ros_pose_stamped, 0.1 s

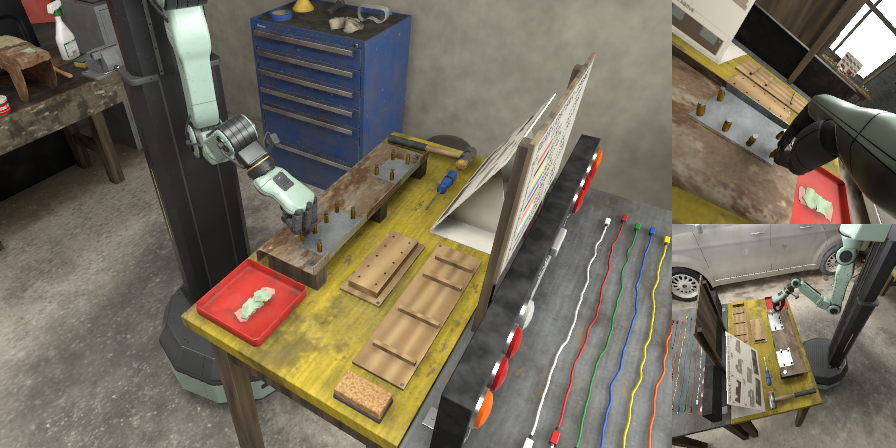R 469 31 906, 5 4 -100, 94 34 6, 0, tips 19 45 148, 22 68 150, 8 54 75, -13 52 67. Base. Camera 1221 -414 1628, -63 46 -63, 60 80 -1
pose: {position: {x: 0.4691, y: 0.0309, z: 0.9059}, orientation: {x: 0.573, y: 0.819, z: 0.030, w: 0.006}}
gripper: {position: 0.0000}
thumb: {thumb_x: 0.0193, thumb_y: 0.0445, thumb_z: 0.1482}
index: {index_x: 0.0217, index_y: 0.0680, index_z: 0.1499}
middle: {middle_x: 0.0082, middle_y: 0.0540, middle_z: 0.0751}
ring: {ring_x: -0.0134, ring_y: 0.0522, ring_z: 0.0669}
base: {forward: 0.0000, left: 0.0000, turn_left: 0.000}

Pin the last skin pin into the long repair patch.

pose: {position: {x: 0.4691, y: 0.0309, z: 0.9043}, orientation: {x: 0.573, y: 0.819, z: 0.030, w: 0.006}}
thumb: {thumb_x: 0.0218, thumb_y: 0.0591, thumb_z: 0.1437}
index: {index_x: 0.0242, index_y: 0.0545, index_z: 0.1449}
middle: {middle_x: 0.0081, middle_y: 0.0541, middle_z: 0.0751}
ring: {ring_x: -0.0134, ring_y: 0.0516, ring_z: 0.0672}
